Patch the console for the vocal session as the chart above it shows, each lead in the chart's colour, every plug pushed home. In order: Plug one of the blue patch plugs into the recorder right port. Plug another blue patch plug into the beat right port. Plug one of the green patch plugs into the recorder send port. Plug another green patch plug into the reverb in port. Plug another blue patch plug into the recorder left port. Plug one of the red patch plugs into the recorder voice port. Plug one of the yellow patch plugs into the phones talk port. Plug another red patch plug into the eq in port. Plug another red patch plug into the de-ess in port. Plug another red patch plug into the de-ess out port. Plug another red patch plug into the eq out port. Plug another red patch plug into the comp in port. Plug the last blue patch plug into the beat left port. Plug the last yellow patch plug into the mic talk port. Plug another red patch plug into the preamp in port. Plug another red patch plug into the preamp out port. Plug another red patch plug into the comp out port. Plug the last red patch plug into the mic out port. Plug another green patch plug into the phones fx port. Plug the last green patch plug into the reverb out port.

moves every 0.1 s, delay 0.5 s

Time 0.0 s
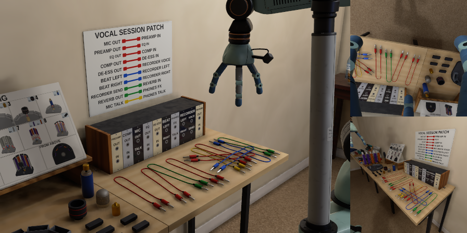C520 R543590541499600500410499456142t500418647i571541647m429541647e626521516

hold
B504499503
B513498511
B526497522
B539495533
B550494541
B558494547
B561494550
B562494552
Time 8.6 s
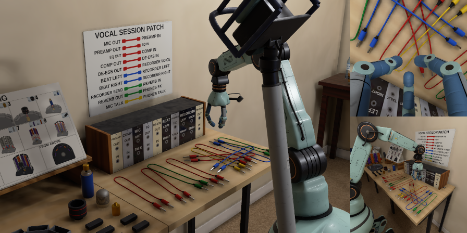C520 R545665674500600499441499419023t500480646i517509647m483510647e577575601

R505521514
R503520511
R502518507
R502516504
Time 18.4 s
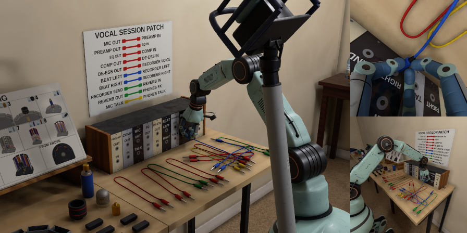C520 R512686693479596520448506415010t500485644i510508644m492507644e566587612

Rt500502499
Rt500495502i505499502m500498502
Ri506500502
Rm498499502
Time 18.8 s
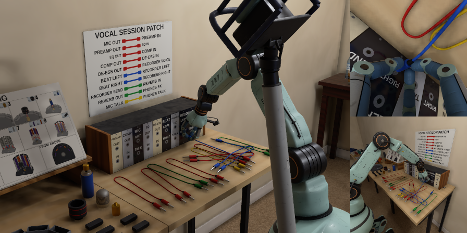C520 R513686693467589532448511415010t500483644i508508644m492507644e569583609

Rt500507498i492494496m507495495
Rt500519491i477486484m520487483
Rt500527484i467481472m530481471
Rt500523487i475484479m524484479
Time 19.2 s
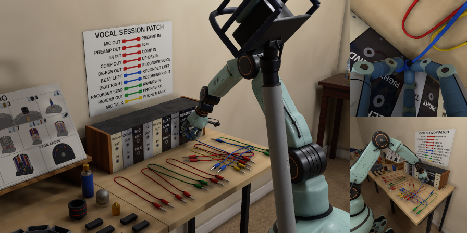C520 R513687692466588533448512415012t500481645i510508645m491506646e569583609

Rt500518491i482488486m517488487
hold
hold
R499500501i482487486m517487487
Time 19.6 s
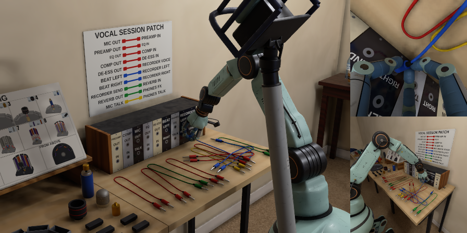C520 R513687693466588533448512415007t500482645i507505644m495505643e569583609

R497500503
R496500504t500520489i480485483m519485484
R493500507t500523487i476483479m521483481
R491500510t500525484i473482474m523482477
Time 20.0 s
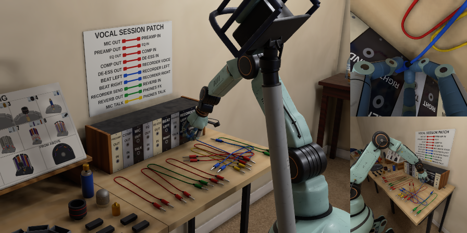C520 R513687692466588533448512415006t500482645i507505644m495505643e569583609

R489500512t500525485i471482474m525482475
R488499512t500524485m525482475
R492500508
hold
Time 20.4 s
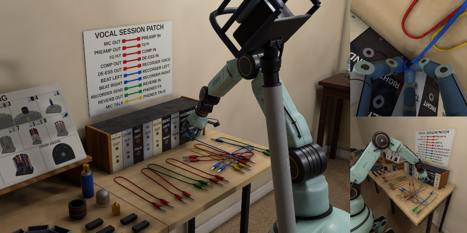C520 R513687693466588532448511415006t500483645i508505644m496505643e568584609

hold
R498500503
R501500500t500518490i477485482m519486483
R501500500t500506497i492495495m508495495
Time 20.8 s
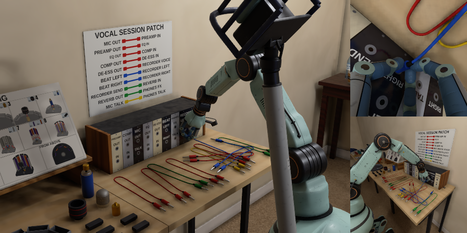C520 R511687695467589532448511415006t500484644i508506644m497506643e567585611

Rt500499500i501501500m500501500
hold
hold
Rm501499499
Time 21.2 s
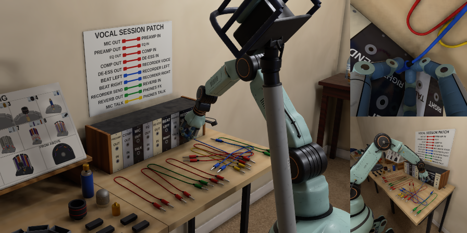C520 R511687695466588532448511415006t500484644i507506644m496506643e568585610

hold
R500499500499500499500i499498500
R501495499495500495500m501498499
R505488497491500490500i499498499
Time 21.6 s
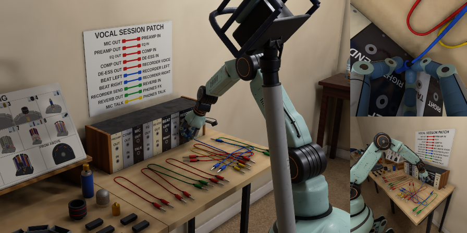C520 R511687695466588533448512415010t500482644i509508645m495508644e568585610

R514479496486499485500m501499499
R525471497483499481500t500502500i504501500m494503501
R539471500484498481500t500501501i506502501m492503502
R550476504486497484500t500499502i506503502m491503503
R555486509491496491500t500498502i504502502m493502503
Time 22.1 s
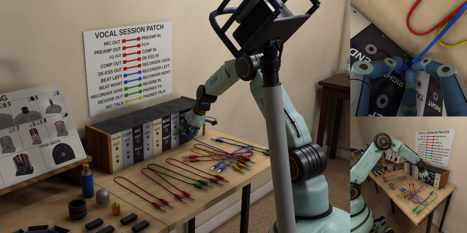C520 R511685694471591528449510415010t500482644i509508645m495507643e567585611

R557498513496495496500t500498501i503501501
R553513516498496499500
R546525518499496499500m498500500
R531535518500496499500
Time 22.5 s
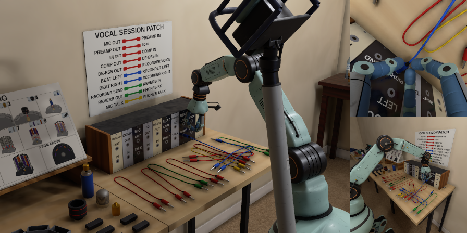C520 R525674693494600506453503412014t500483645i513508645m490508644e568588616

R515536514501496500500
R505528509
R501518505
R499509502500500499500
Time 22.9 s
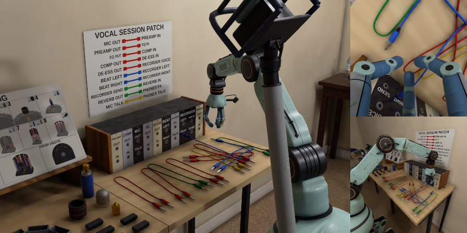C520 R549676699499600500458500409021t500481646i516509646m484510647e575589620

hold
hold
hold
R491503500500498501500
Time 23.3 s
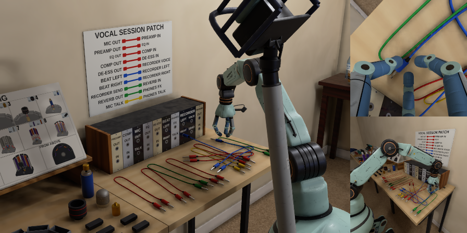C520 R555689704500600500462500407022t500481646i517509646m483510646e576595626

R482507501501496501500
R484509501
R492508500
R497505497
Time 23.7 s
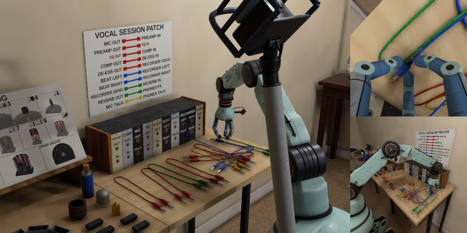C520 R555691704500600500462500407022t500481646i517509646m483510646e576595626

R498502494
R498501495
R499502497
R499504499
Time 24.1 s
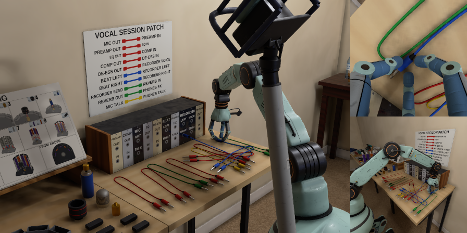C520 R549693705500600501466501406022t500481646i517509646m483510646e573598627

R500505500
R500504500
hold
Rt500504500i496498500m504498500
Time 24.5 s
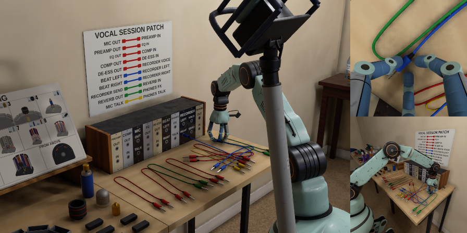C520 R549695703500600501466501406022t500481646i517509646m483510646e573597626

hold
Rt500504500
Rt500504498i494497497m505497497
Rt500516492i481489488m519489488
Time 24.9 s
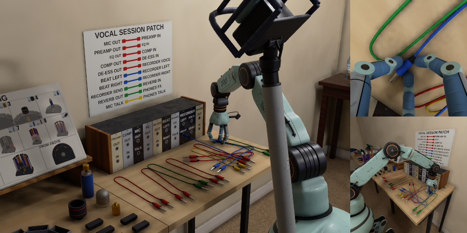C520 R548696703500600501466501406022t500481646i517509646m483510646e573597627

Rt500525484i470482476m530482476
Rt500526483i471481476m526483479
Rt500520488i485487488m512486490
Rt500519490i484488488m514487489
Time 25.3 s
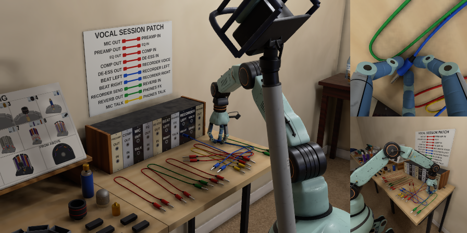C520 R548696703500600501466501406018t500483647i515509647m486509647e573597627

Rt500518490i484487487m515487488
hold
R500499500
R500496500
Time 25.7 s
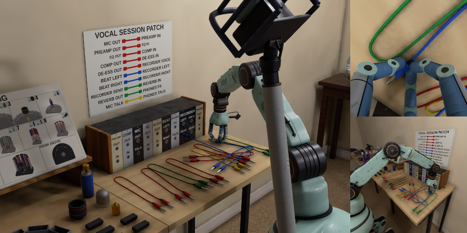C520 R548696703500600501466501406005t500486645i506507642m495508642e573597627

R501491500
R502482498
R502473495500501500500
R503465488500502500500
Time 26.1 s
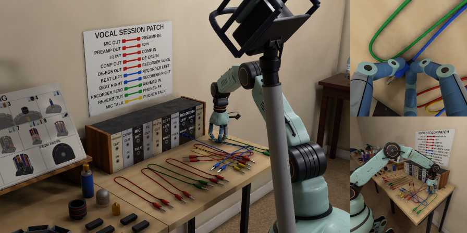C520 R548696703500600501466501406006t500485645i506507643m495508642e573597627

R502461480499503500500
R494463468499503500500
R483469459500503500500t500521488i481486484m518485484
R471480455500504500500t500524486i478484481m521483481
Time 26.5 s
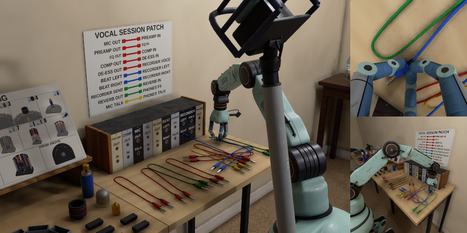C520 R549690702500600501465501406006t500485645i506507643m495508642e574594624

R462490457499504500500t500526483i475482477m523482477
R457499462499503499500
R453505466499503500500t500524485i477484480m521483480
R449510472499504500500t500518490i484487487m515486487
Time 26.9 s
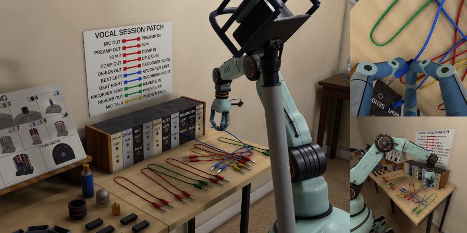C520 R547675691499600501461501408006t500485645i506507643m495508642e575582611

R448515478499504500500t500520488i481486484m518485484
R451519486500503501500t500520489i482486485m517485485
R456521492500503501500t500520488i481486483m518485484
R466520500t500523486i478484480m521483481
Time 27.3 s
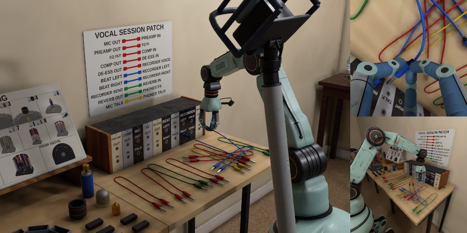C520 R531671673500600501457501410005t500486645i506507642m495508642e571578602

R475518505500501501500t500522487i479485482m520484482
R484514506t500519489i482486485m517486485
R492508505t500517490i484487487m515487487
R497504503
